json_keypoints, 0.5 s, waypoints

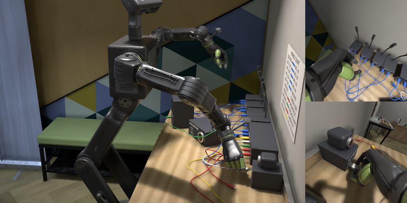R 542 -268 30, 41 -7 -91, 11 -99 12, 5, tips 20 32 107, 18 59 108, 7 46 62, -10 44 55, -23 42 50. L 418 390 292, 29 -47 -83, -60 -77 23, 13, tips 15 -27 124, 15 -67 125, 7 -43 74, -10 -40 66, -21 -39 60. Base. Camera 454 -1557 794, -21 91 -35, 98 22 0
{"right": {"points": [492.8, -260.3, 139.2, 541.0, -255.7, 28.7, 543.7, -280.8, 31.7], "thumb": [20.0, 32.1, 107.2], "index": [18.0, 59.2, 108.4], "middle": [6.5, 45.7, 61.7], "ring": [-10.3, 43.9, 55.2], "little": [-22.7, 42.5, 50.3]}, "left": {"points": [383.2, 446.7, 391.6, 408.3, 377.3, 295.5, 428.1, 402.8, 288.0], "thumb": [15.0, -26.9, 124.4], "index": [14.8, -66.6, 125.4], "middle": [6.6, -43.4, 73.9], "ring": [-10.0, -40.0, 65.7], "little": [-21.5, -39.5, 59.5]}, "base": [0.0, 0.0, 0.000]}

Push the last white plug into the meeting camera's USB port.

{"right": {"points": [497.3, -261.9, 140.7, 545.4, -259.4, 30.3, 547.7, -279.2, 32.7], "thumb": [19.1, 47.1, 98.1], "index": [22.0, 43.7, 98.5], "middle": [6.5, 44.7, 62.7], "ring": [-10.3, 42.9, 55.2], "little": [-22.3, 42.4, 50.3]}, "left": {"points": [383.1, 446.7, 391.7, 408.2, 377.4, 295.5, 428.0, 402.8, 288.0], "thumb": [15.1, -26.2, 124.2], "index": [14.4, -66.8, 125.4], "middle": [6.5, -43.6, 73.9], "little": [-21.3, -39.5, 59.6]}}
